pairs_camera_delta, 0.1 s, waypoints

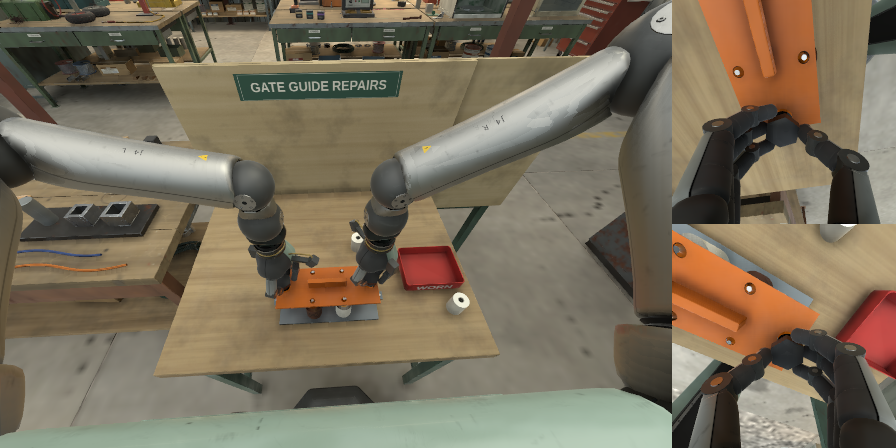R 87 132 610, 0 64 77, 81 -45 37, 32, tips 0 -22 144, 23 17 145, 0 28 147, -23 16 145. L -132 142 603, -1 64 77, -22 75 -62, 32, tips 0 24 144, 23 -17 145, 0 -26 146, -23 -17 145. Base. Camera 1523, 0 -64 -77

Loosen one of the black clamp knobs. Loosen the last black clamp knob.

R: position x=+0 y=+2 z=-1 rotation rx=-0.4 ry=-24.2 rz=-29.4 grip=-15 thumb thumb_x=+0 thumb_y=+8 thumb_z=-3 index index_x=+0 index_y=+1 index_z=+0 middle middle_x=+0 middle_y=-13 middle_z=-3 ring ring_x=+0 ring_y=+0 ring_z=+0 | L: position x=-1 y=-1 z=+0 rotation rx=+0.2 ry=+0.4 rz=+0.6 grip=-14 thumb thumb_x=+0 thumb_y=-7 thumb_z=-2 index index_x=+0 index_y=+0 index_z=+0 middle middle_x=+0 middle_y=+10 middle_z=-2 ring ring_x=+0 ring_y=+0 ring_z=+0 | base forward=+0 left=+0 turn_left=+0.0
